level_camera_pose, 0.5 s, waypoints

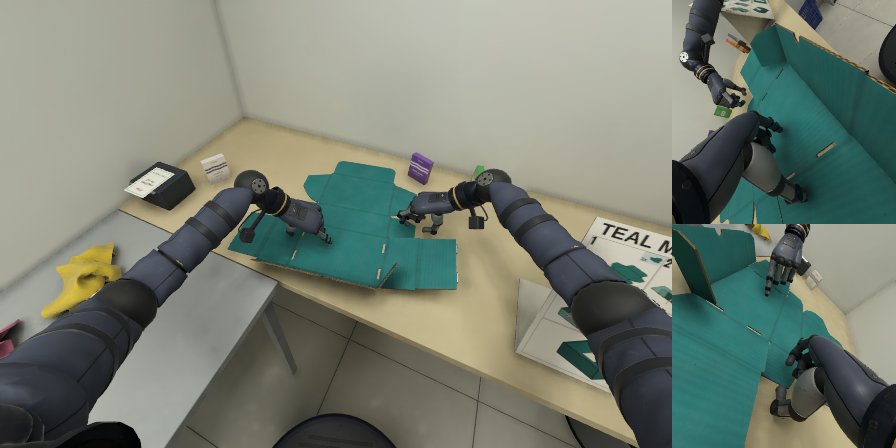R 216 584 492, -11 99 4, -94 -12 33, 19, tips 16 23 106, 17 71 108, 6 43 74, -10 40 66, -22 39 60. L -68 589 469, 9 95 28, -96 1 26, 66, tips 16 10 123, 15 -99 125, 6 -44 74, -10 -40 66, -21 -39 60. Base. Head 6 49. Camera 604, 0 75 66, 100 0 0
R554646373489599504406488533019t500500500i500500500m500500500r500500500l500500500 L483647367509595528404501526066t500500500i500500500m500500500r500500500l500500500 B500500500 E500500

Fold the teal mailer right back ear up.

R552651374489599504406488532020 L482652367508596526404500528051t503497500i507508502 E499499
